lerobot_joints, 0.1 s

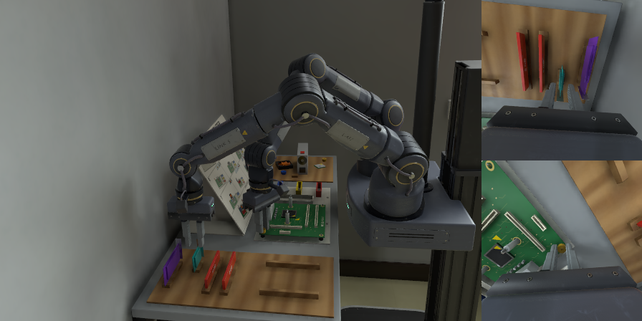R joints -40 69 5 75 -24 52 94, 428 165 33, 0 0 -100, 56 83 0, 17. L joints 16 48 5 68 -26 62 -91, 581 344 82, 0 -1 -100, 100 -2 0, 24. Torso joints 499. Base. Camera 257 1326 679, 18 -92 -35, -98 -17 -5
{"right_j1.pos": -40.2, "right_j2.pos": 69.2, "right_j3.pos": 4.5, "right_j4.pos": 75.2, "right_j5.pos": -24.3, "right_j6.pos": 51.9, "right_j7.pos": 94.3, "right_grip.pos": 16, "left_j1.pos": 15.9, "left_j2.pos": 48.1, "left_j3.pos": 5.3, "left_j4.pos": 68.0, "left_j5.pos": -26.4, "left_j6.pos": 62.1, "left_j7.pos": -91.2, "left_grip.pos": 21, "t1.pos": 499.0, "forward.pos": 0.0, "left.pos": 0.0, "turn_left.pos": 0.0}

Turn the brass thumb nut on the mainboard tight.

{"right_j1.pos": -40.2, "right_j2.pos": 69.1, "right_j3.pos": 4.5, "right_j4.pos": 75.2, "right_j5.pos": -24.2, "right_j6.pos": 52.0, "right_j7.pos": 94.5, "right_grip.pos": 24, "left_j1.pos": 15.9, "left_j2.pos": 48.1, "left_j3.pos": 5.3, "left_j4.pos": 68.0, "left_j5.pos": -26.4, "left_j6.pos": 62.1, "left_j7.pos": -91.3, "left_grip.pos": 21, "t1.pos": 499.0, "forward.pos": 0.0, "left.pos": 0.0, "turn_left.pos": 0.0}
